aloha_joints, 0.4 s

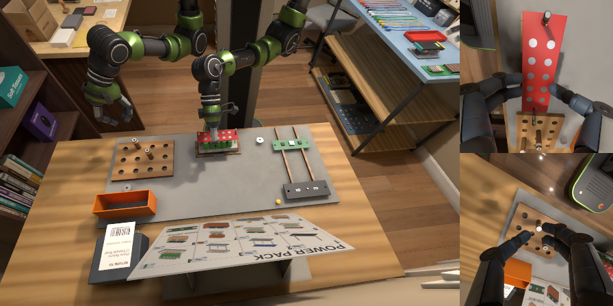R joints 37 -2 120 -13 -80 -162, 394 -487 162, 0 0 -100, -55 84 0, 18, tips 0 -18 146, 12 17 146, -12 17 147. L joints -55 18 83 -34 -78 -125, 436 -180 90, 1 3 -100, 100 0 1, 35, tips 0 26 129, 12 -26 131, -12 -26 131. Torso joints 693. Base. Camera 900 -199 688, -54 9 -84, 12 99 3
[-0.964, 0.309, 1.442, -0.593, -1.356, -2.177, 0.28, 0.000, 0.026, 0.129, 0.012, -0.026, 0.131, -0.012, -0.026, 0.131, 0.648, -0.040, 2.101, -0.219, -1.398, -2.833, 0.14, 0.000, -0.018, 0.146, 0.012, 0.017, 0.146, -0.012, 0.017, 0.147, 0.693, 0.000, 0.000, 0.000]

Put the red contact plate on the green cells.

[-0.963, 0.309, 1.442, -0.592, -1.356, -2.177, 0.33, 0.000, 0.030, 0.130, 0.012, -0.030, 0.131, -0.012, -0.030, 0.131, 0.647, -0.040, 2.101, -0.219, -1.398, -2.833, 0.14, 0.000, -0.017, 0.146, 0.012, 0.016, 0.146, -0.012, 0.018, 0.147, 0.693, 0.000, 0.000, 0.000]
